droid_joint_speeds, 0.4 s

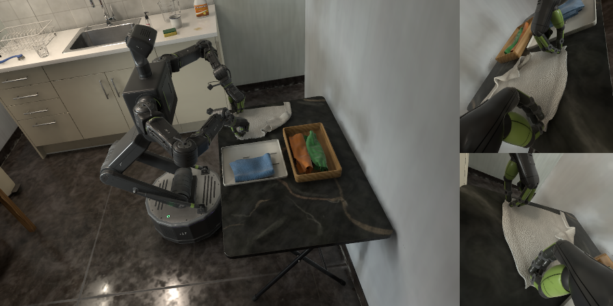R joints 82 55 -92 122 65 -50 26, 426 -117 16, 1 1 -100, 67 74 1, 0, tips 16 47 120, 23 55 124, 6 54 123, -10 42 56, -22 42 51. L joints 82 52 -93 125 60 -54 37, 416 98 16, 0 0 -100, -71 70 0, 1, tips 16 -41 122, 24 -57 125, 7 -57 124, -10 -43 56, -22 -42 51. Torso joints 255. Base. Camera 527 -1379 1029, -10 74 -66, 99 0 -15

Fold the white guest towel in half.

[0.05, 0.01, 0.03, 0.02, 0.06, -0.05, 0.00, 1.00, 0.000, 0.000, 0.000, 0.000, 0.000, 0.000, 0.000, 0.000, 0.000, 0.000, 0.000, 0.000, 0.000, 0.000, 0.000, 0.08, 0.00, 0.00, 0.02, 0.07, -0.03, 0.01, 1.00, -0.002, -0.002, 0.000, 0.000, 0.000, 0.000, 0.000, 0.003, -0.001, 0.000, 0.000, 0.000, 0.000, 0.000, 0.000, 0.000, 0.000, 0.000, 0.000]
